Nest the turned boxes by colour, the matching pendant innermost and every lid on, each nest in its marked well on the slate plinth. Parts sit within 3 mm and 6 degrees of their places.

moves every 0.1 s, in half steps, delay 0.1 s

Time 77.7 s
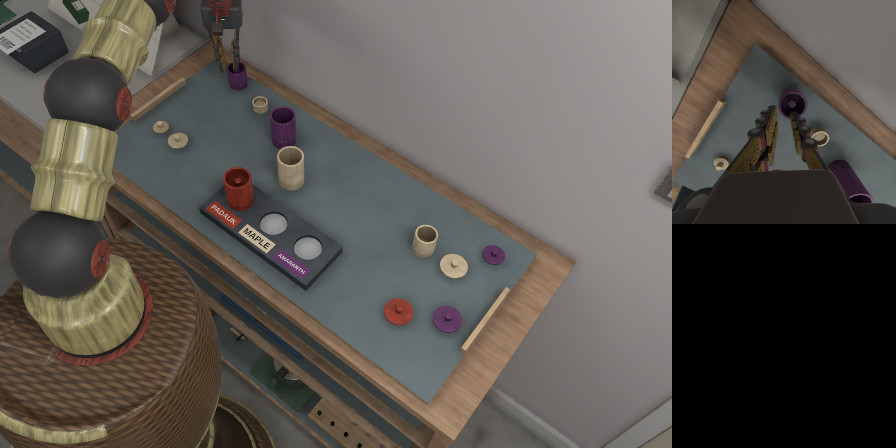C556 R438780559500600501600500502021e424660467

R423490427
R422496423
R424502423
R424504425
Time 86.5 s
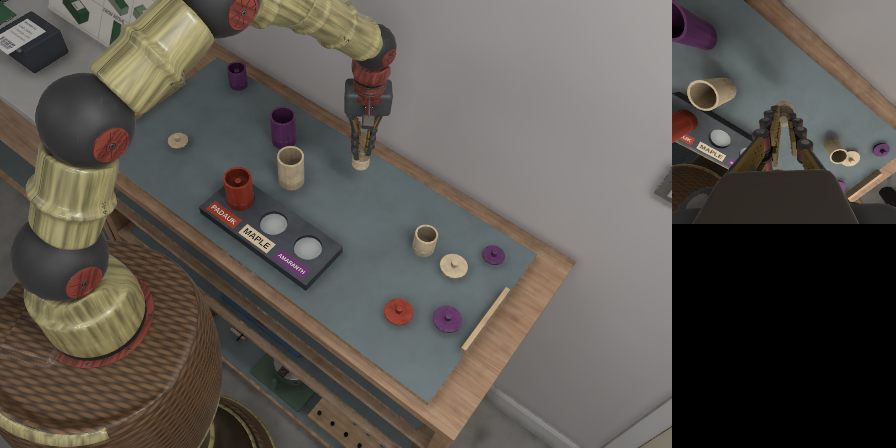C556 R528764474499600501600501499011e469628418

R574500417
R572502417
R572502419
R570504421498502498500
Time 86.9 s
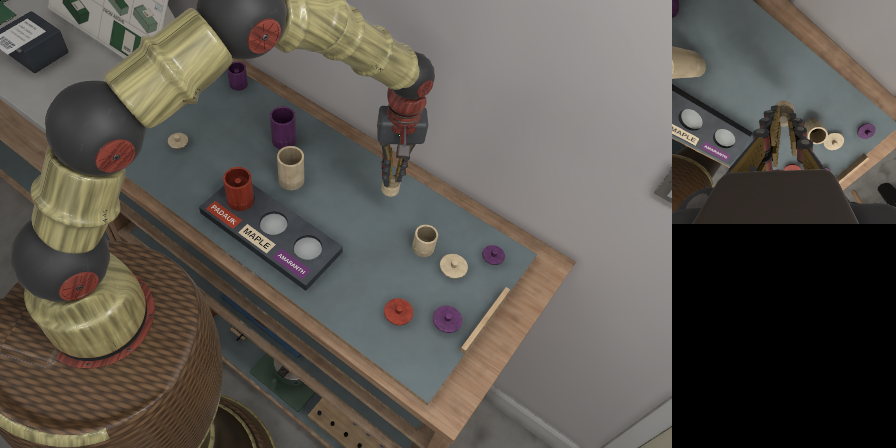C556 R544765457499600501600501498011e477629410

R564504429
R551502439
R536504454
R526506466
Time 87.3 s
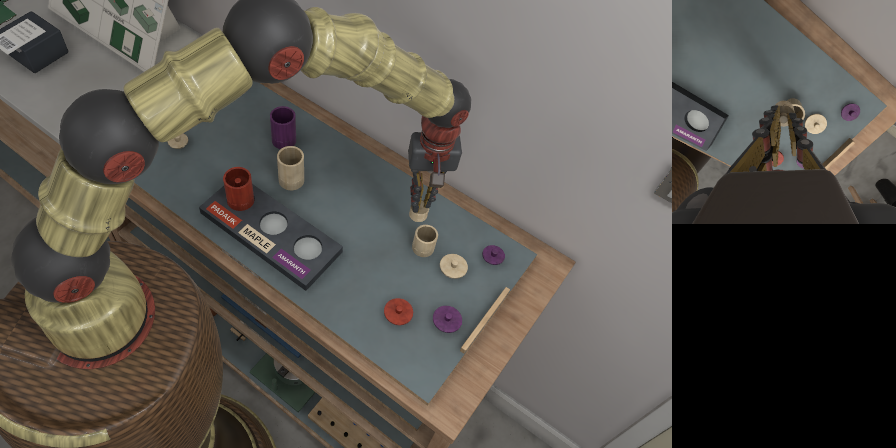C556 R557766443500600500600500498011e484632404

R514508479
R508508488
hold
hold
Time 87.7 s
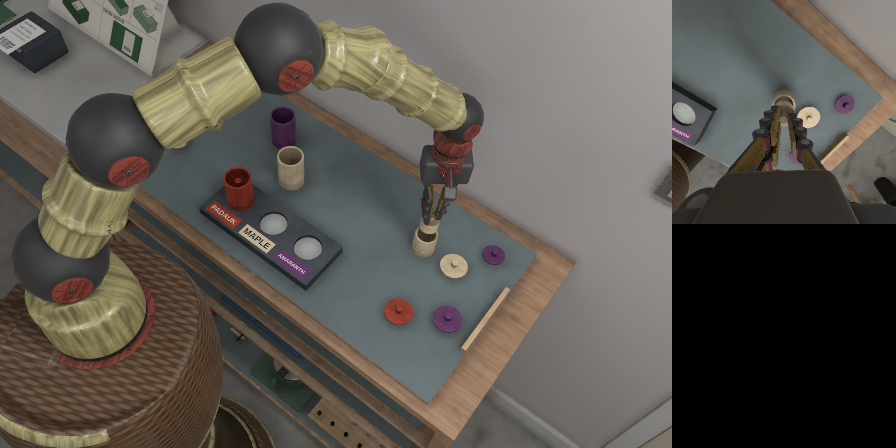C556 R560769439500600500600500498011e486634403

hold
hold
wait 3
R494496499
hold
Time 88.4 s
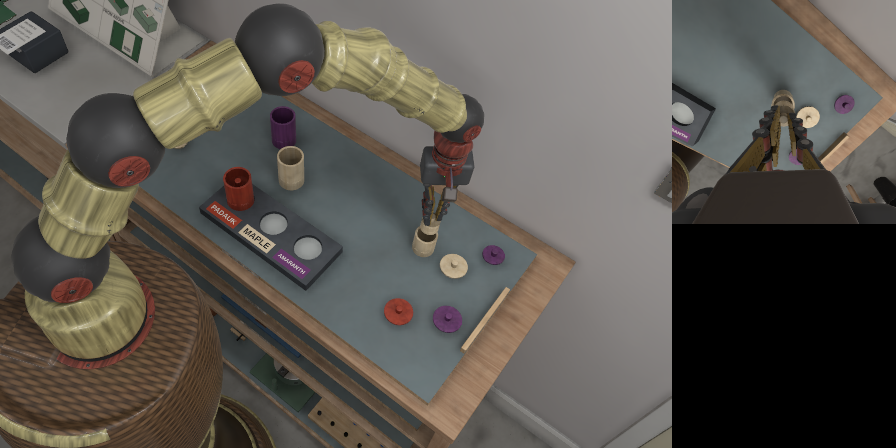C556 R560769439500600500600500498011e485634403

hold
R496496499
hold
hold
R498506498
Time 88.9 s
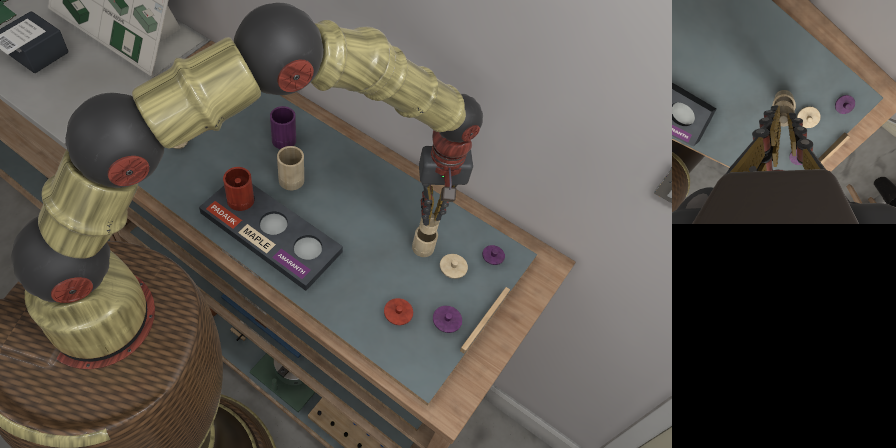C556 R560769439500600500600500498011e485634404

R498518498502500500500
R496524499
R498522498
R498518498
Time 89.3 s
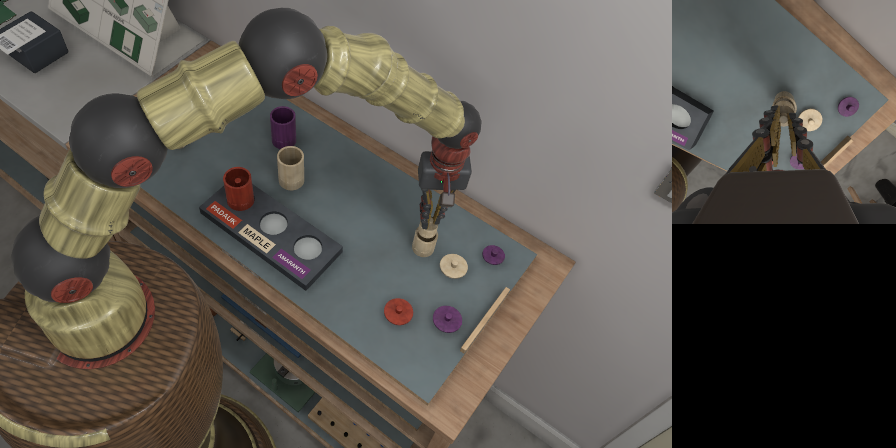C556 R560774440500600501600500498011e487636404

R498518498
R498522498
R496528499
R496530499
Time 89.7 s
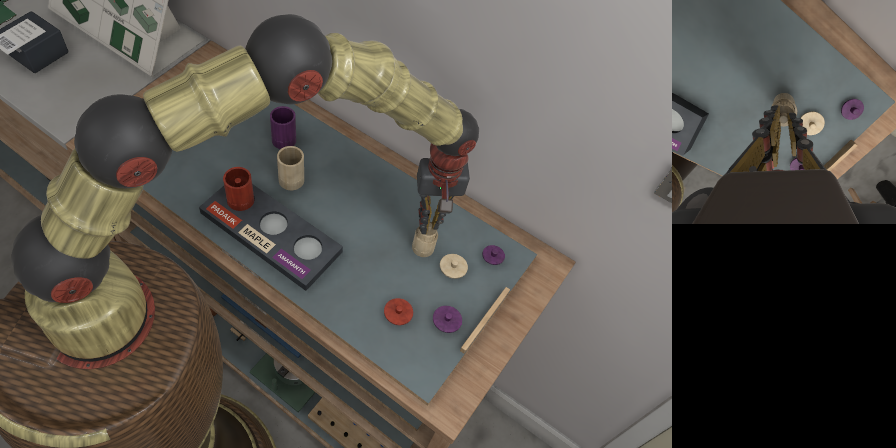C556 R560779439500600500600500498011e489640405

R498530498500500500510
R498522498500500500509
R498512498
hold
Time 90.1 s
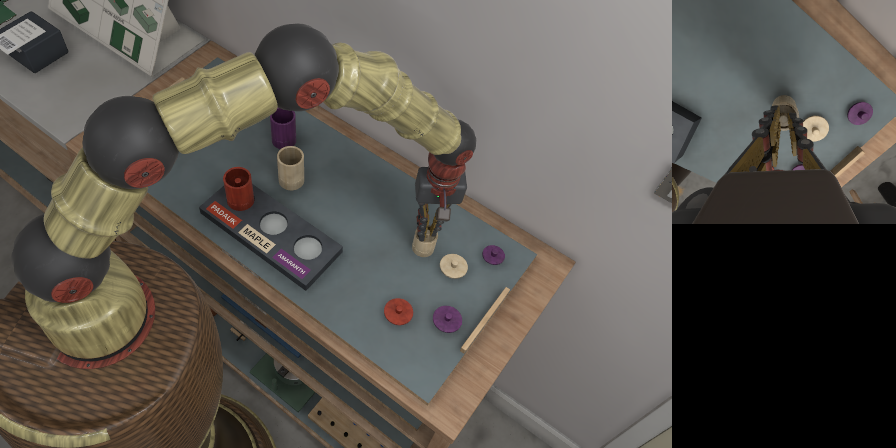C556 R560785440500600500600500497017e490643406

hold
hold
hold
hold
hold
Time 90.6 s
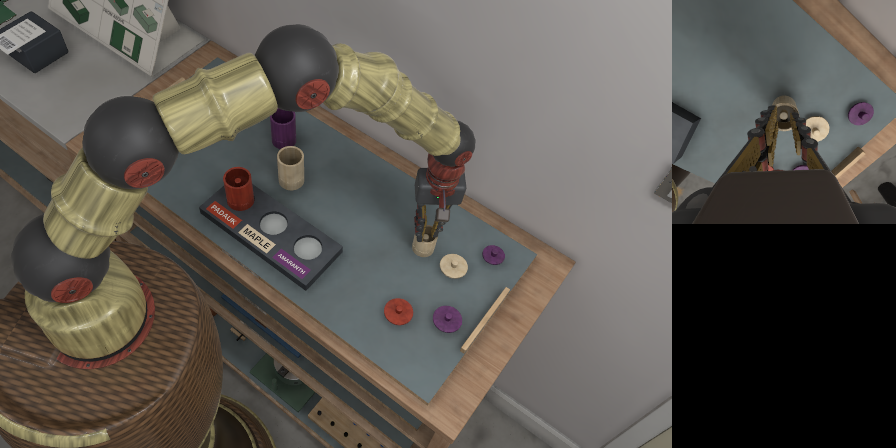C556 R560785440500600500600500497020e490643406

R502486498
R507478497500502500500
R525472493
R545476491500504500500
R573482488500506500500
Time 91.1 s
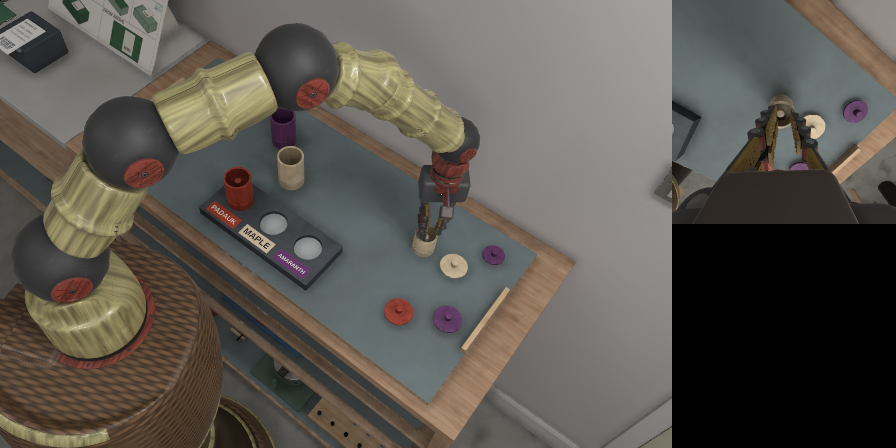C556 R565781439500600500600500496020e492644405

R591492487500508500500
R599500485500508498500
R597506485502508498500
R583510486502506498500
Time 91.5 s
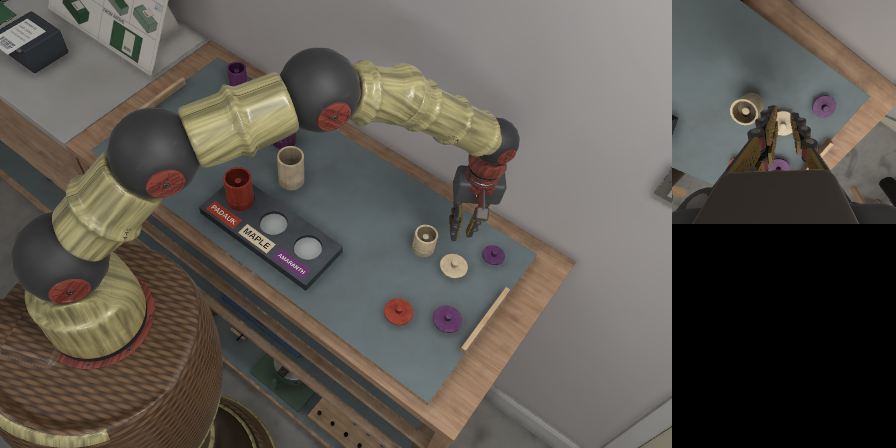C556 R585781436499600500600501490020e502656403

R567512487500506498500
R547512491500504498500
R534512496
R520510496502502498500
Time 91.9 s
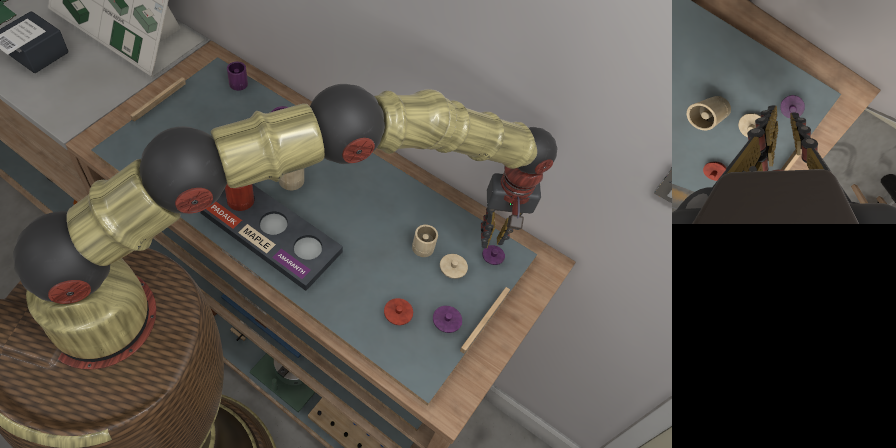C556 R596784434499600500599501488020e508668402

R509508496
hold
hold
hold
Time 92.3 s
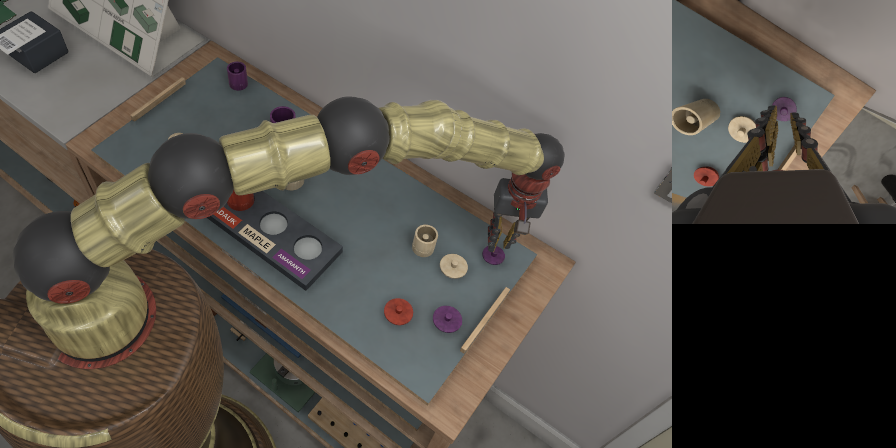C556 R599786434500600501599500487020e509670402

hold
hold
R498512498
R498526498498500498500
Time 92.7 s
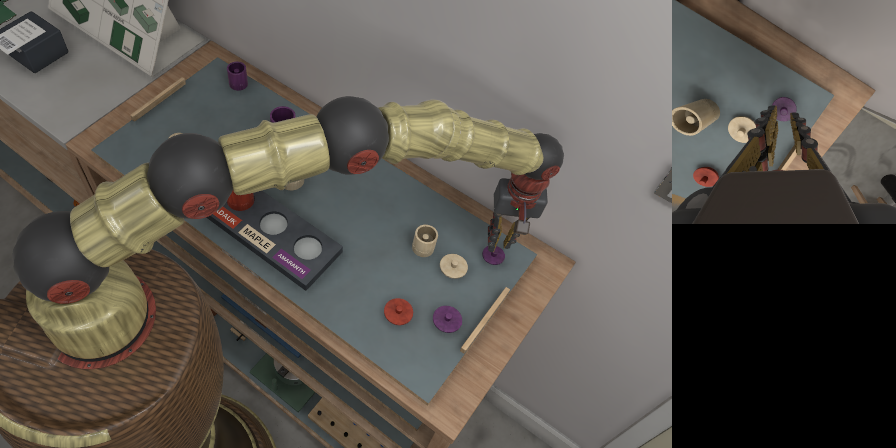C556 R599788434500600501599500487020e509671402

R496534499
R496528501500500500480
R495520497
R497510496
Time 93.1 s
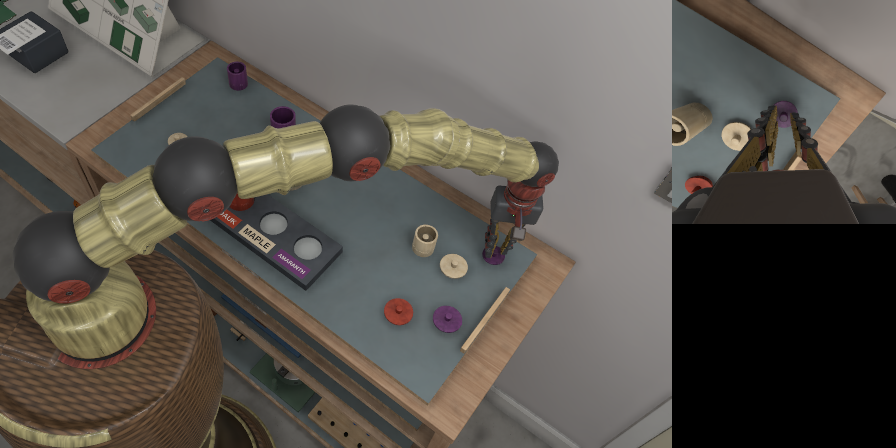C556 R599794434500600500599500487019e510676403

hold
hold
R496494499500500498500
hold
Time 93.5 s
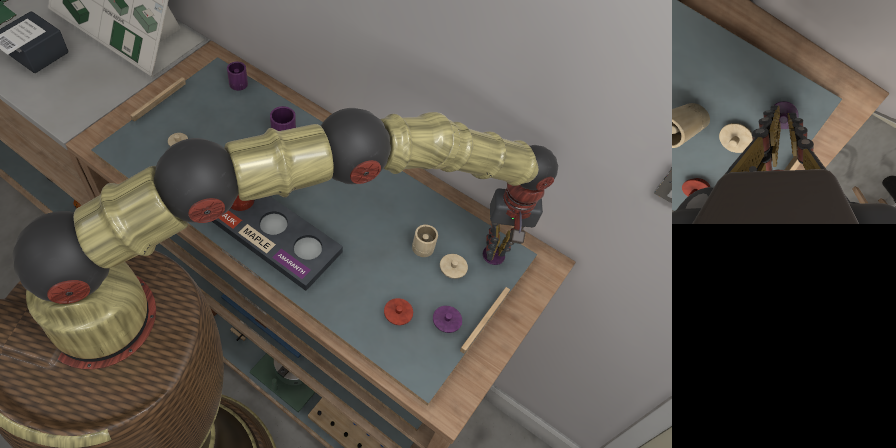C556 R599794434500600500599500487012e510676403

hold
hold
hold
hold
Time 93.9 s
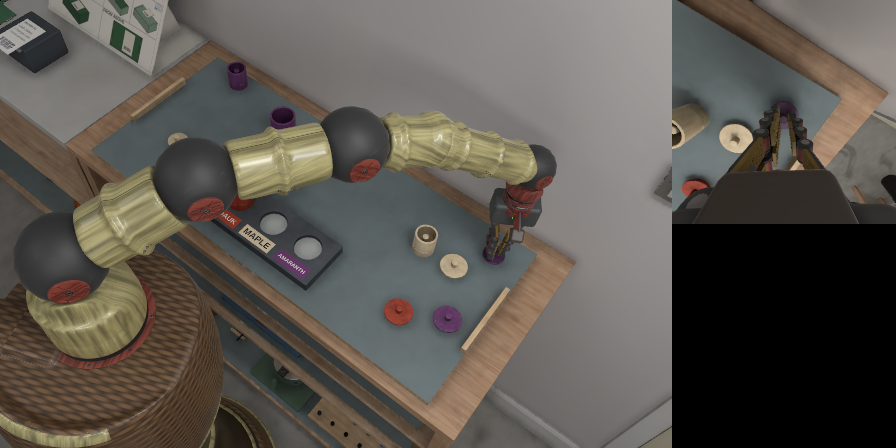C556 R599794434501600500599499487011e510676403

R494484501
R487474505
R473466519
R454466535
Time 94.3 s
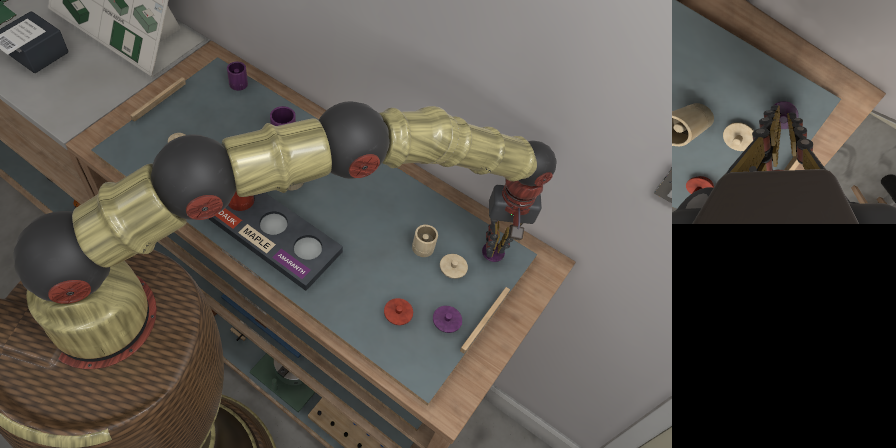C556 R597791436501600500599499487011e508671403

R433466554
R419468566
R410472572
R410472572
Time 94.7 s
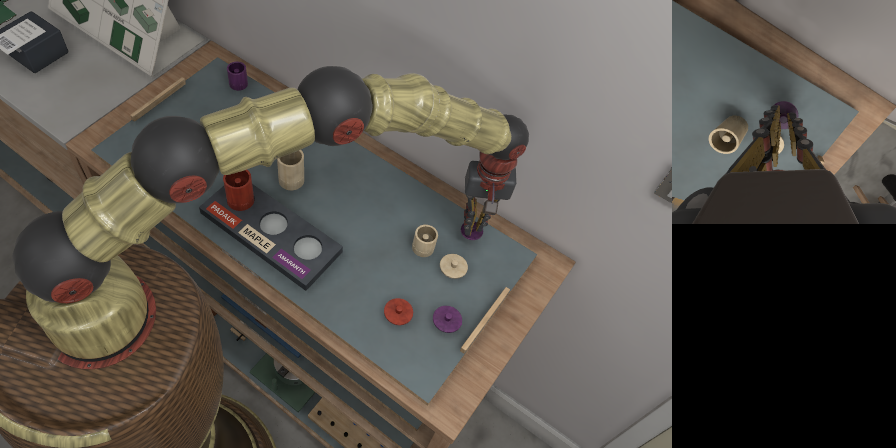C556 R582785449501600500599499487011e500659410

R412472572
R412472572
R410472572
R410472574
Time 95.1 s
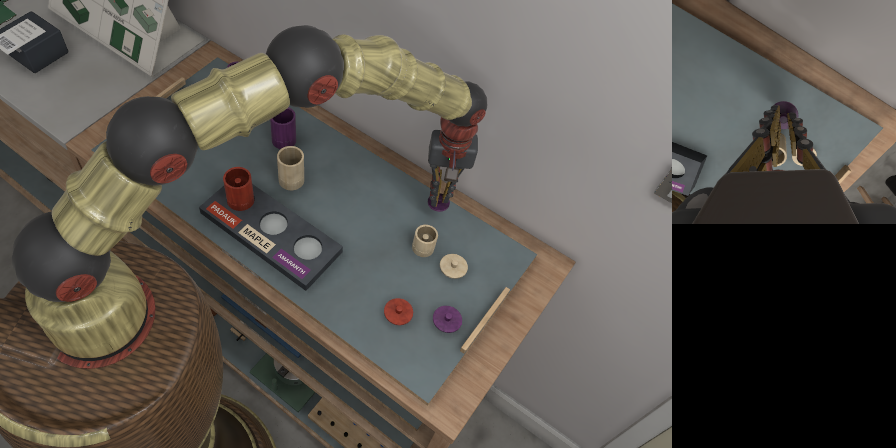C556 R562780466501600500599499487011e490650418

R410472574
R410474574
R410476572
R412474574
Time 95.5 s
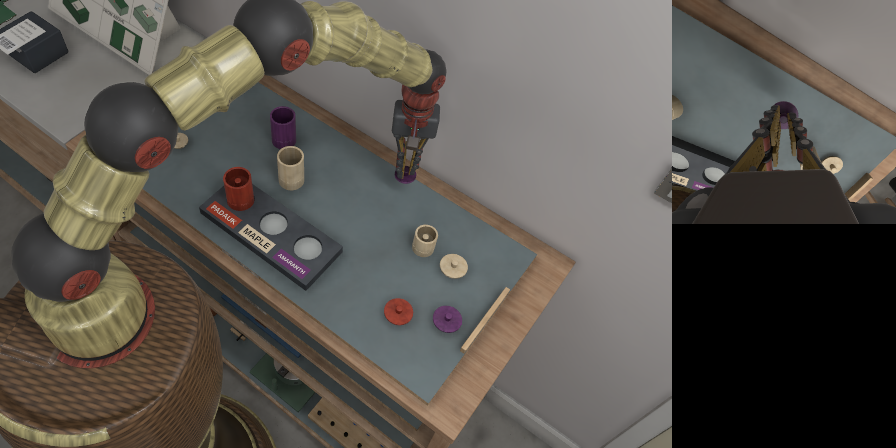C556 R546776480501600500599499487011e479644426

R410476572
R410476574
R410478572
R410478574
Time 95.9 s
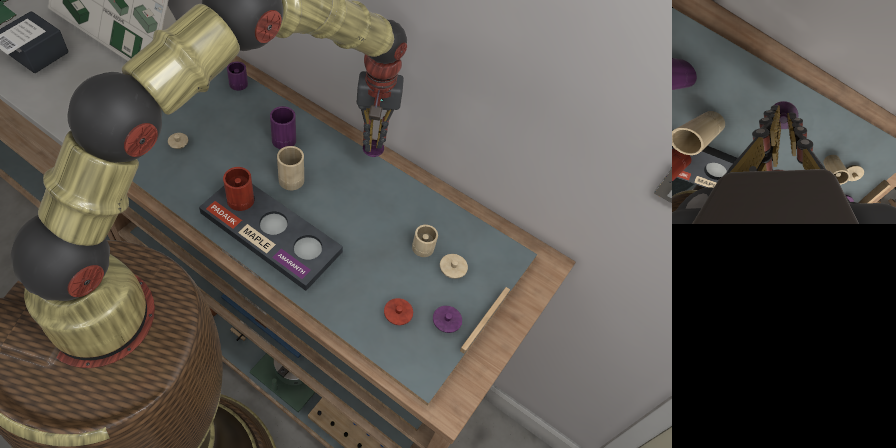C556 R528772496501600500599499487011e469640433

R410478574
R410482574
R410482574
R410484574
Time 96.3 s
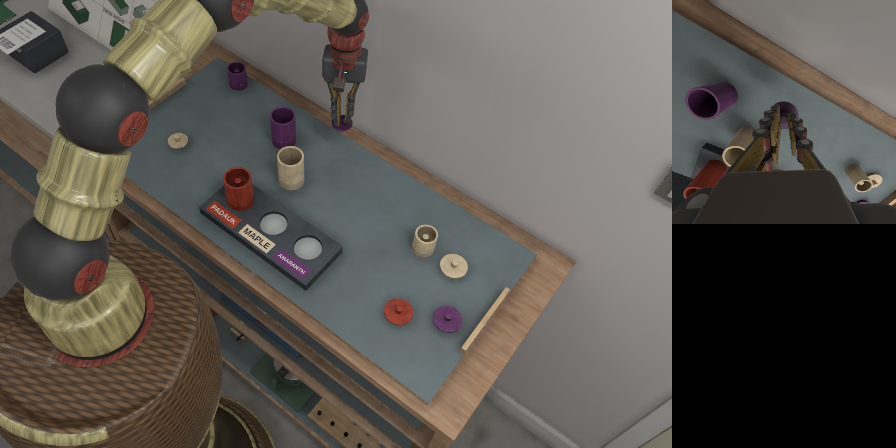C556 R507768514501600500599499487011e459639440

R408486575
R408486575
R410488574
R410492574
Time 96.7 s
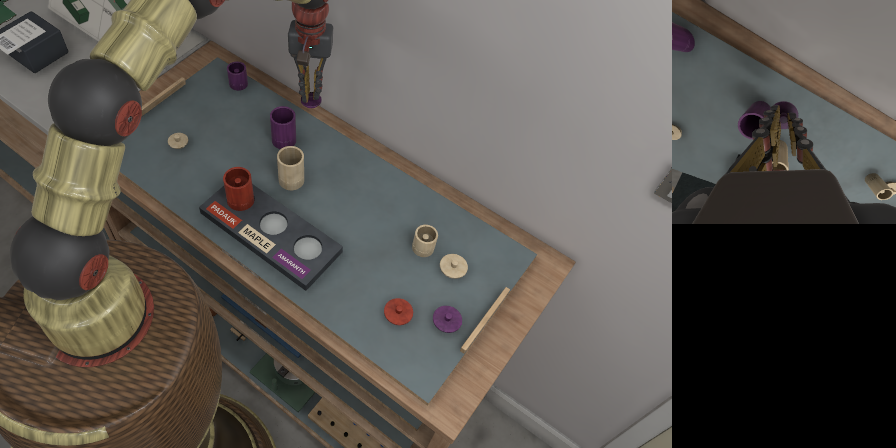C556 R491766528501600500599499487011e450641448

R410498574
R410502574
R410502574
R410502574
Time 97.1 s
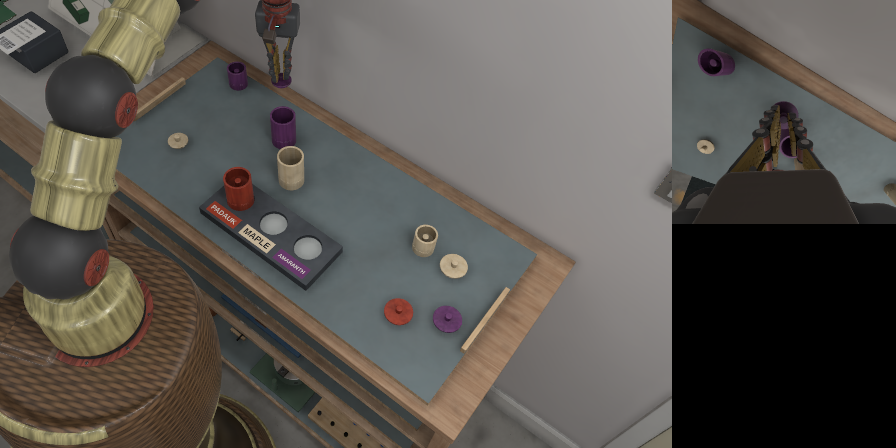C556 R470767546501600499599499487011e440647457

R412504572
R414504570
R423504564
R435504553
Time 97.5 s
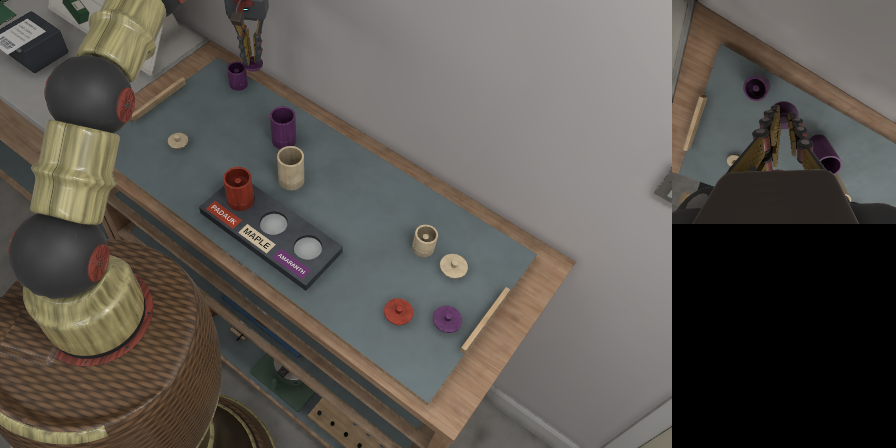C556 R455768560501600499599499487011e431657465

R451506540
R464508527
R479506516
R491506506
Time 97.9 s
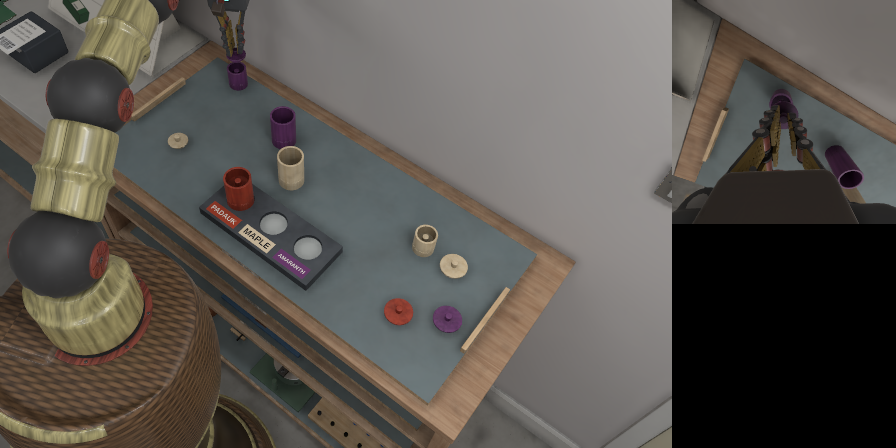C556 R446771567501600500599499487011e427664469

R498502500
hold
hold
hold
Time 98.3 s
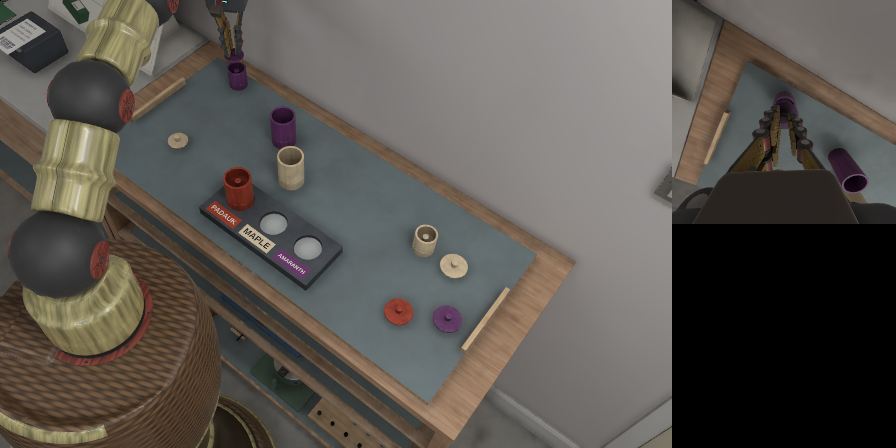C556 R446772567500600500599500487011e427664469

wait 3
R503494495
R505494495
hold
hold
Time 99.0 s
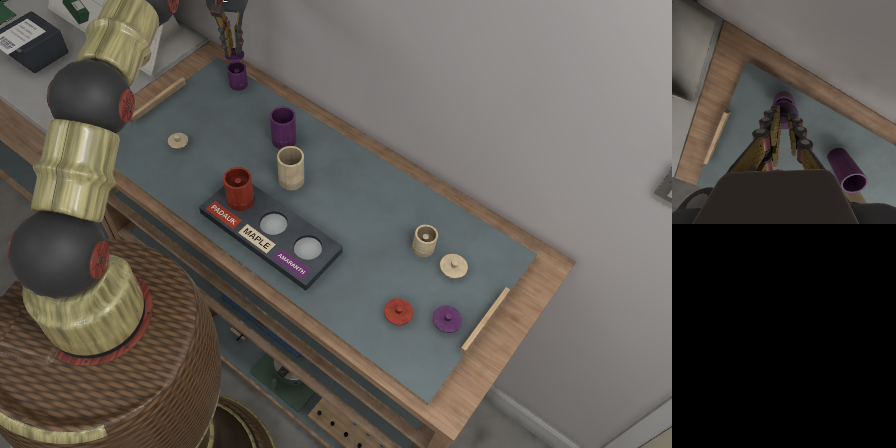C556 R446771567500600500599500487011e427664469

hold
R501512496
R501526494
R501536494
R501530496502500502500
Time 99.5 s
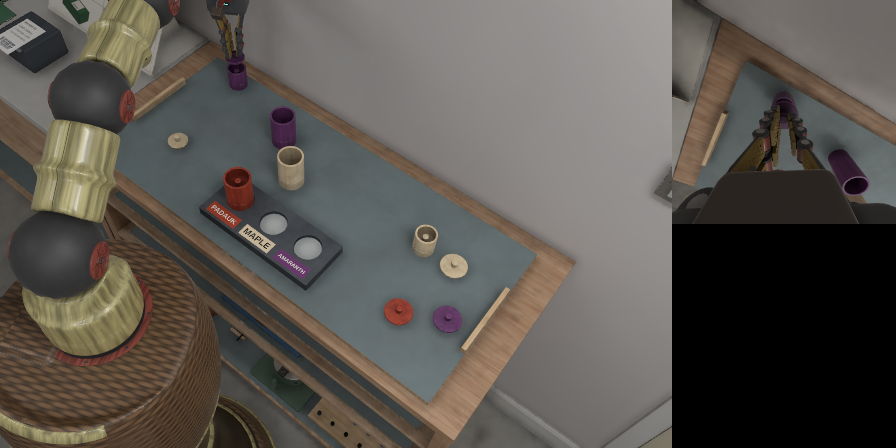C556 R446775567500600500599500487011e428667470

R501522496
R501512496
R501506496
R501508496
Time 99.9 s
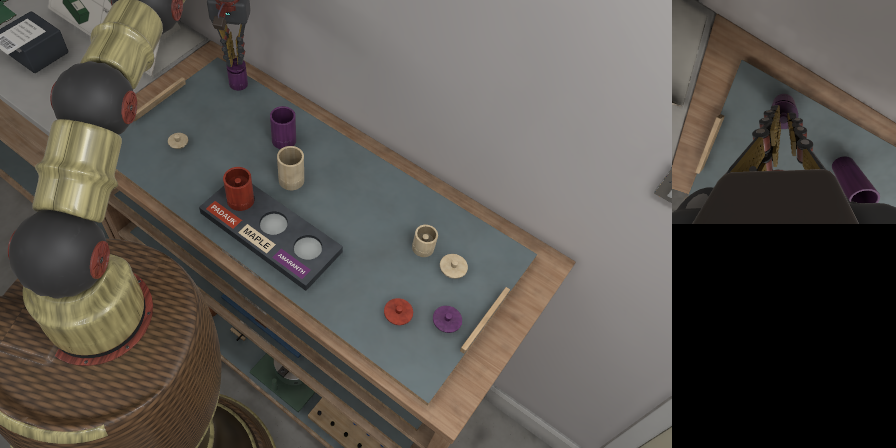C556 R446780567500600501599500487011e428669470

R501510496
R501512496
R501510496
hold
